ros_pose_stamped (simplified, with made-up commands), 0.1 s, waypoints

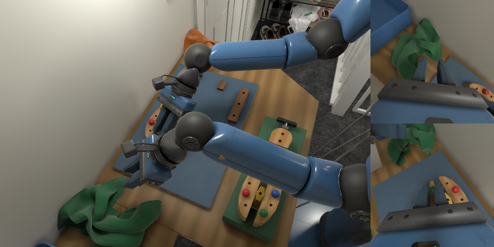R 578 161 70, 26 66 -70, 93 -36 0, 17. L 571 327 110, 62 36 -70, 51 -86 0, 28. Base. Camera 320 488 672, 28 -51 -82, -91 -40 -6
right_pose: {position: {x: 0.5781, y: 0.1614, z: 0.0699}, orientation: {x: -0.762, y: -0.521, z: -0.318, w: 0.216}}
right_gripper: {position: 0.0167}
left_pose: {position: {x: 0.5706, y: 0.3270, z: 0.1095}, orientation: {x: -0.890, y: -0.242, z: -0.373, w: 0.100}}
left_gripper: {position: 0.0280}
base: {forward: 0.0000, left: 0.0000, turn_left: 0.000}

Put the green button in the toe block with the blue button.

right_pose: {position: {x: 0.5781, y: 0.1614, z: 0.0659}, orientation: {x: -0.762, y: -0.521, z: -0.318, w: 0.216}}
right_gripper: {position: 0.0070}
left_pose: {position: {x: 0.5710, y: 0.3261, z: 0.1104}, orientation: {x: -0.892, y: -0.243, z: -0.368, w: 0.099}}
base: {forward: 0.0004, left: 0.0005, turn_left: 0.001}
